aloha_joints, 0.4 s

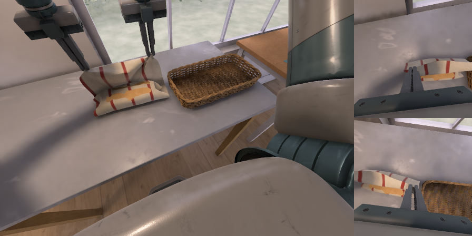R joints 129 26 -118 97 -62 76 -119, 618 -128 185, 11 0 -99, 0 -100 0, 8. L joints 109 28 -90 94 -79 95 -114, 637 119 175, 12 0 -99, 0 -100 0, 3. Torso joints 600. Base. Camera 121 -28 453, 51 -22 -83, -40 -92 0
[1.895, 0.492, -1.570, 1.639, -1.383, 1.654, -1.987, 0.02, 2.243, 0.453, -2.056, 1.695, -1.088, 1.322, -2.082, 0.07, 0.600, 0.000, 0.000, 0.000]

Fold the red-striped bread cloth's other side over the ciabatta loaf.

[1.847, 0.564, -1.580, 1.904, -1.325, 1.619, -1.797, 0.05, 2.239, 0.511, -2.082, 1.983, -1.098, 1.230, -1.895, 0.04, 0.601, 0.000, 0.000, 0.000]
